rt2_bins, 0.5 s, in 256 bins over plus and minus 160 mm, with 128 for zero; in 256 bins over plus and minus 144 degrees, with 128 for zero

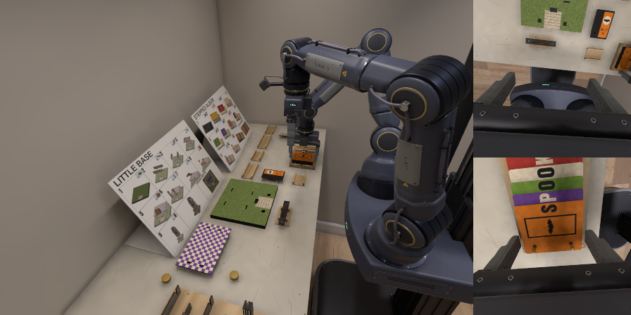R 355 -253 44, 0 0 -100, -100 4 0, 98. L 376 43 311, 0 0 -100, 0 -100 0, 110. Camera 311 746 667, 29 -80 -53, -95 -30 -7

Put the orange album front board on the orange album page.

0 144 148 149 128 128 128 27 128 128 128 128 128 128 0
